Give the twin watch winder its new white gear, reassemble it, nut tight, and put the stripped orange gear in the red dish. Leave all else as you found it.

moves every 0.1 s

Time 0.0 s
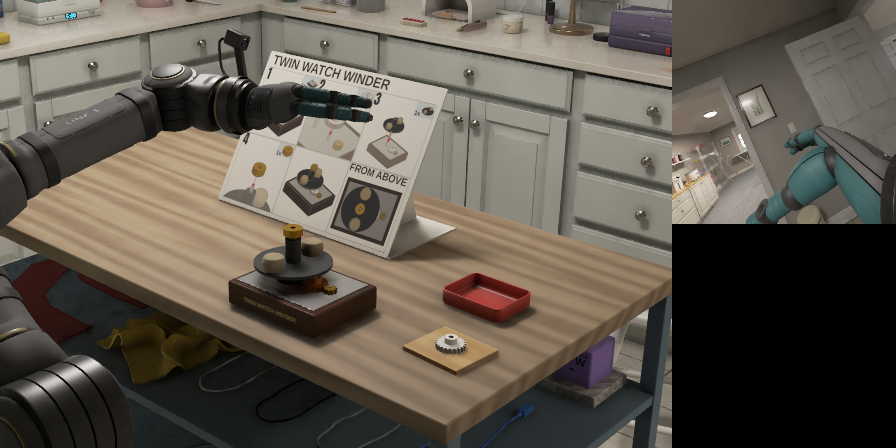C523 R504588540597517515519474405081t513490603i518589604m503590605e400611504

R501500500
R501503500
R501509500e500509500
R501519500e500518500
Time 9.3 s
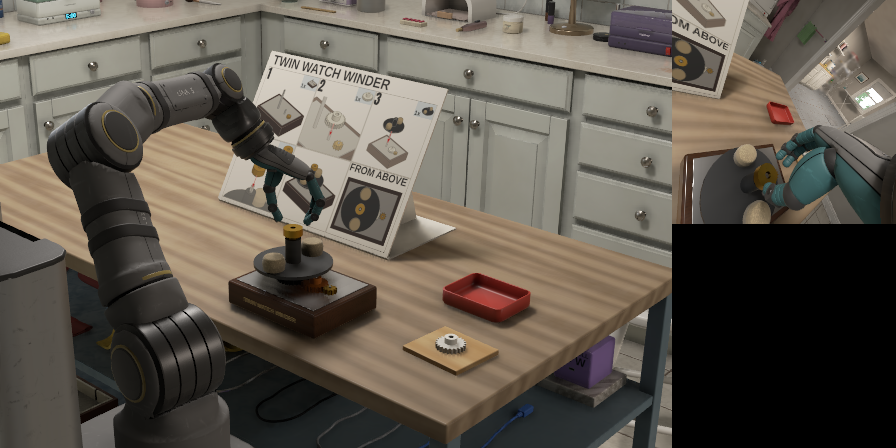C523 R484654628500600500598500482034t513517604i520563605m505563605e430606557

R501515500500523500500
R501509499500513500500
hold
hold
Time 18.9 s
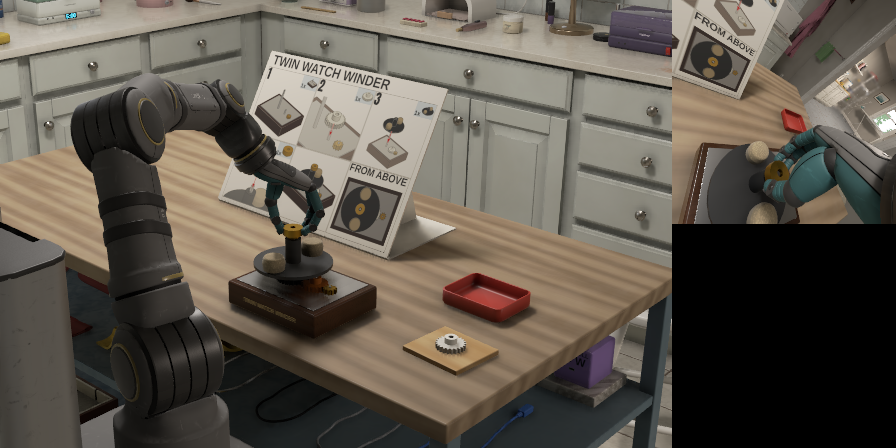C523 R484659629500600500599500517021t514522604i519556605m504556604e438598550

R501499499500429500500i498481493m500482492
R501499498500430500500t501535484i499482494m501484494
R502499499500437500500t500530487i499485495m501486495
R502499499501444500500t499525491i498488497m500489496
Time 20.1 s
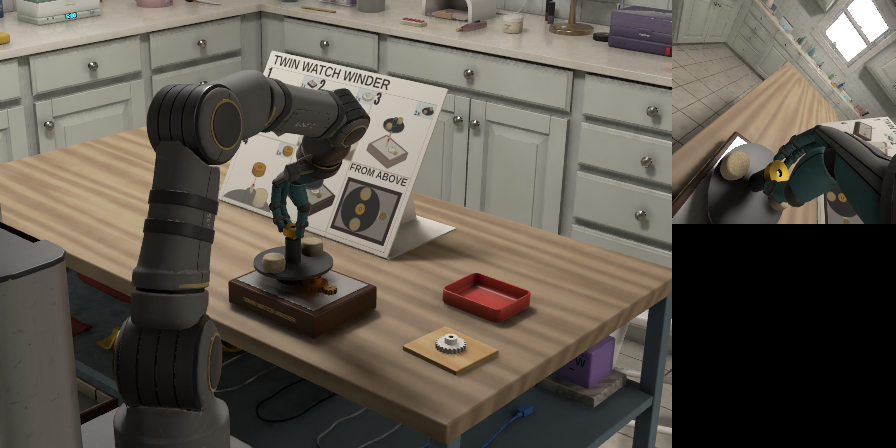C523 R484658629502600499432502574023t513521605i520556605m506557605e461594545

R502500501500429502500i499493498
R502500500500438502500t499516495m500493498
R502500500500459502500
R502500500500480501500t498515496i499494498
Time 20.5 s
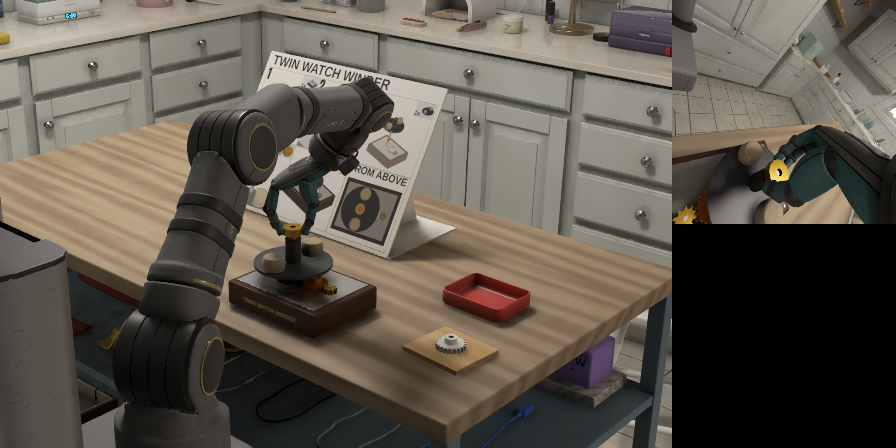C523 R484658629500600500402500518023t513522604i521556605m506557605e469606560

Rt498514496
Rt498515496
Rt498516495i498492498m499492497
Rt498514496i499493498m499493497
R501500501500502501500t499506499i499497500m500497499
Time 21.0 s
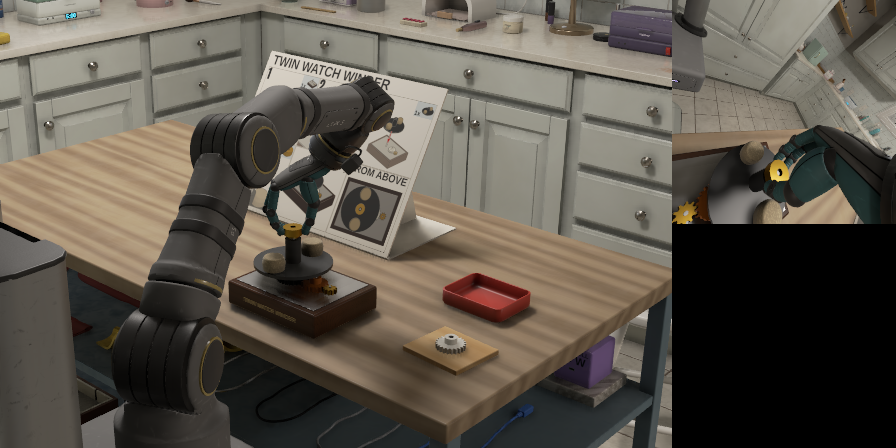C523 R484658629500600500401500515023t513522604i521556605m505558605e470607561

R501500501500505500500t500499500i501500500m501500500
R501499501500522500500t500499500i500501500m501501500
R501500501500544500500t500498500i500502500m500502500
R501499500500561500500t500498500i500502500m500502500
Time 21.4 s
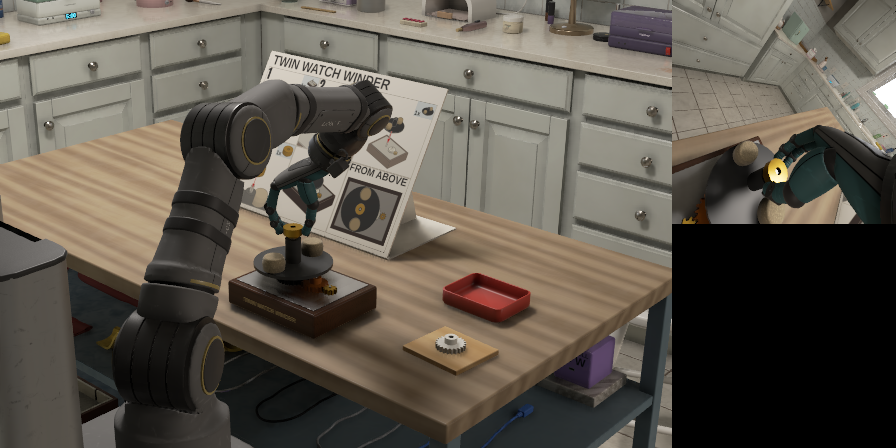C523 R484658629501600500407501536027t513519605i521558605m506559605e468603557

R501499498500568501500t500497500i500503500m500503500
R500499498500570501500i500502500m500502500
R501499498501570500500
R501499499501565500500
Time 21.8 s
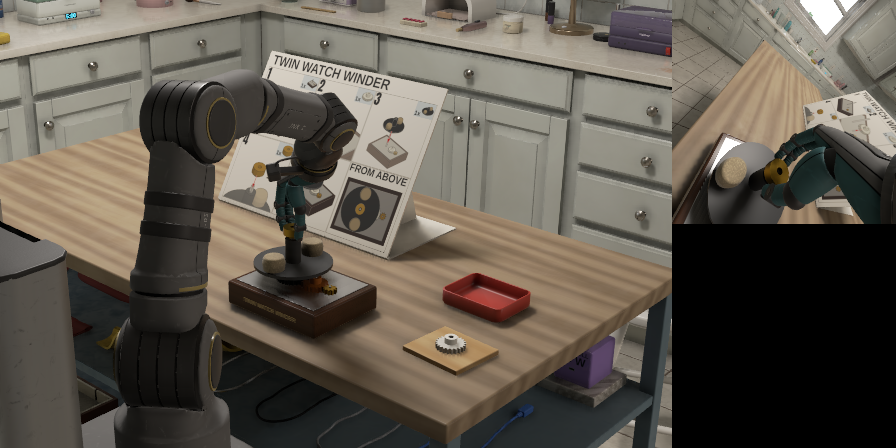C523 R484659629500600499462501593032t513517605i521561605m506562605e459592540

R501499500501558500500i499500500m499500500
R500499500501552500500
R500498501501549499500t499500500i499501500
R500498501501549499500
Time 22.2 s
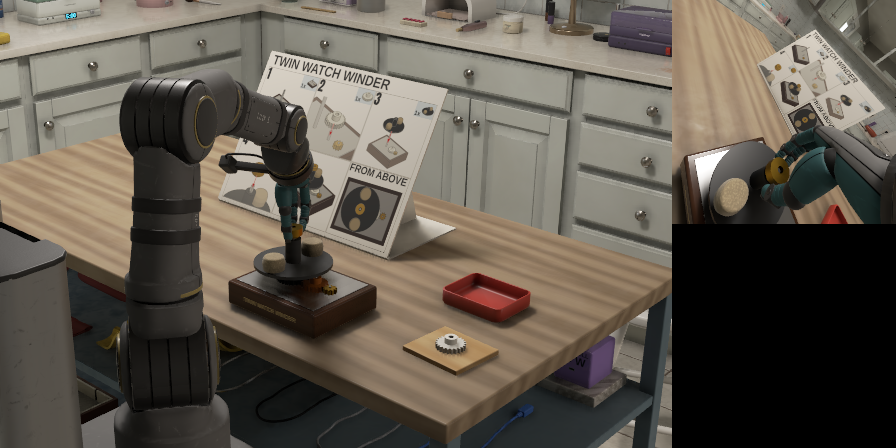C523 R484659628499600499533501594033t513517605i520561605m505562605e455589532

R501498502501550499500
R502498502501557499500e478505519
R502498502500564498500
R502497501500569498500
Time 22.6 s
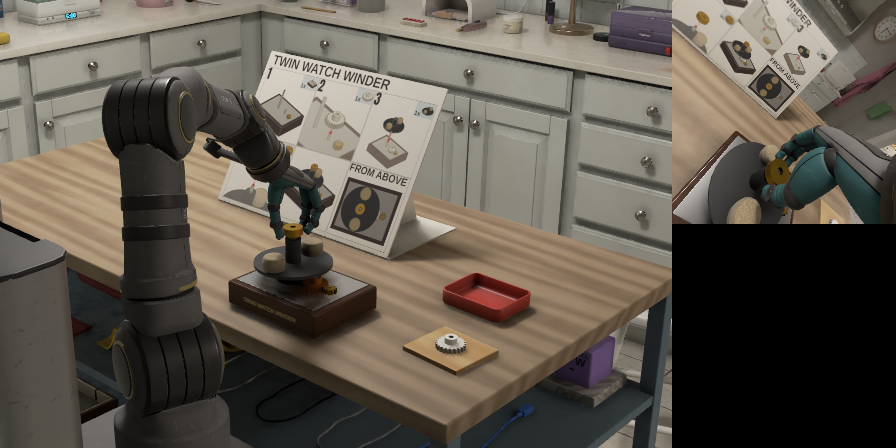C523 R484659629498600499579502562033t512517605i520562605m505562605e449590537

R502497501500571498500
R501498500500571498500
R500500500499568498500
R499501500499548499500
